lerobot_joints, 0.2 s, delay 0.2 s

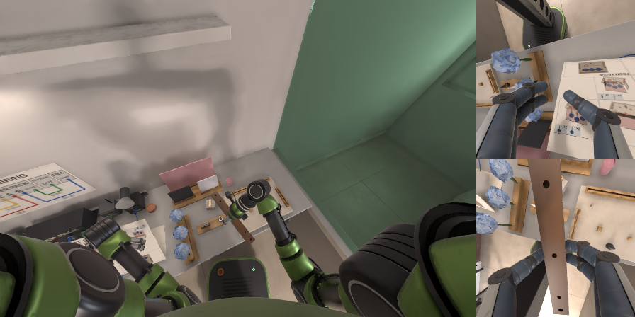R joints -24 -10 122 51 -107 89, 333 8 1088, 8 23 -97, 63 -77 -13, 27, tips 0 -23 145, 12 21 147, -12 21 147. L joints 50 -17 126 -18 -92 -140, 239 429 1047, -2 -27 -96, -7 96 -27, 24, tips 0 21 145, 12 -20 146, -12 -20 146. Torso joints 834. Base. Camera 106 -4 1831, 60 -4 -80, -6 -100 0
{"right_j1.pos": -23.9, "right_j2.pos": -9.7, "right_j3.pos": 122.3, "right_j4.pos": 51.5, "right_j5.pos": -107.1, "right_j6.pos": 89.4, "right_grip.pos": 22, "right_thumb_x.pos": 0.0, "right_thumb_y.pos": -23.3, "right_thumb_z.pos": 144.7, "right_index_x.pos": 11.5, "right_index_y.pos": 21.1, "right_index_z.pos": 146.5, "right_middle_x.pos": -11.5, "right_middle_y.pos": 21.1, "right_middle_z.pos": 146.5, "left_j1.pos": 50.2, "left_j2.pos": -17.3, "left_j3.pos": 126.0, "left_j4.pos": -18.0, "left_j5.pos": -91.8, "left_j6.pos": -140.3, "left_grip.pos": 19, "left_thumb_x.pos": 0.0, "left_thumb_y.pos": 21.1, "left_thumb_z.pos": 145.3, "left_index_x.pos": 11.5, "left_index_y.pos": -20.2, "left_index_z.pos": 146.4, "left_middle_x.pos": -11.5, "left_middle_y.pos": -20.2, "left_middle_z.pos": 146.4, "t1.pos": 833.7, "forward.pos": 0.0, "left.pos": 0.0, "turn_left.pos": 0.0}

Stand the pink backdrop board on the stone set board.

{"right_j1.pos": -23.9, "right_j2.pos": -9.7, "right_j3.pos": 122.4, "right_j4.pos": 51.5, "right_j5.pos": -107.2, "right_j6.pos": 89.4, "right_grip.pos": 10, "right_thumb_x.pos": 0.0, "right_thumb_y.pos": -9.3, "right_thumb_z.pos": 140.3, "right_index_x.pos": 11.5, "right_index_y.pos": 9.5, "right_index_z.pos": 143.0, "right_middle_x.pos": -11.5, "right_middle_y.pos": 9.5, "right_middle_z.pos": 143.0, "left_j1.pos": 42.1, "left_j2.pos": -14.5, "left_j3.pos": 126.2, "left_j4.pos": -18.0, "left_j5.pos": -94.6, "left_j6.pos": -140.4, "left_grip.pos": 20, "left_thumb_x.pos": 0.0, "left_thumb_y.pos": 21.3, "left_thumb_z.pos": 145.4, "left_index_x.pos": 11.5, "left_index_y.pos": -20.5, "left_index_z.pos": 146.5, "left_middle_x.pos": -11.5, "left_middle_y.pos": -20.5, "left_middle_z.pos": 146.5, "t1.pos": 833.8, "forward.pos": 0.0, "left.pos": -0.1, "turn_left.pos": 0.0}
